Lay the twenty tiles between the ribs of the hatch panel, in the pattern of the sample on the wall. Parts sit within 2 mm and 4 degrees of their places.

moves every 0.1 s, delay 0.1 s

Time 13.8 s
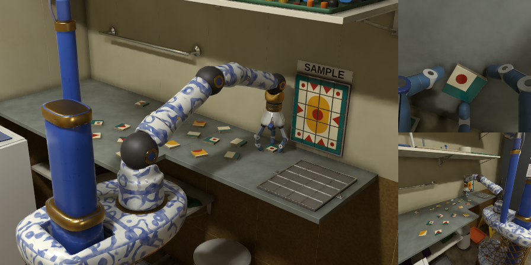C523 R570704703500600501426499568060t500464647i534519647m465520647e508625653

Rt500511500i489494500m510494500
Rt500501499i497498499m503499499
Rt500502498i493496497m508496497
Rt500504497i489494496m511495496
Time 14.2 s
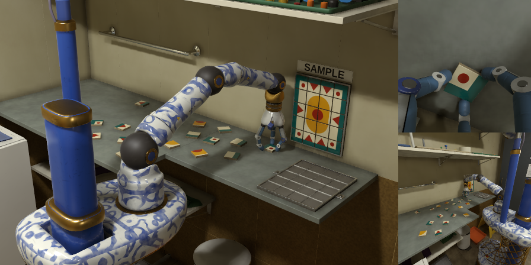C523 R570704703499600501426499568052t500470647i531518647m468518647e508625653

Ri489494496
Ri490495497m510496498
hold
hold
R500496500i490496498
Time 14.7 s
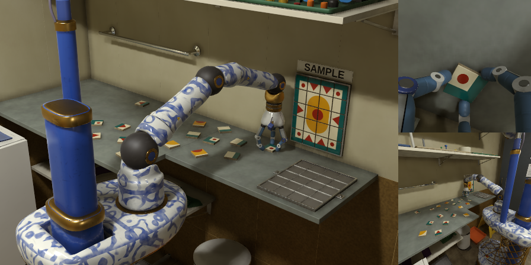C523 R570704703500600501426499567050t500471646i530517646m469517646e508625653

R500490499499501499500
R501483497499503499500
R501480493500507500500i489496497
R503481488500512500500
